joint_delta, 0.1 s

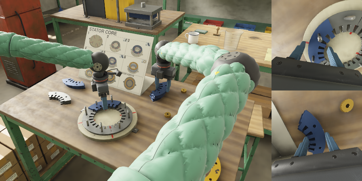R joints 98 16 -114 64 -74 73 49, 978 -39 38, 0 0 -100, -8 -100 0, 49. L joints 99 43 -109 107 92 -75 14, 751 169 40, 0 0 -100, -76 -65 0, 66. Torso joints 631. Base. Camera 50 -356 677, 74 38 -56, 43 -90 -3

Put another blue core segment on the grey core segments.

R510501504503504511500490 L509503508503509488498500 B500500500
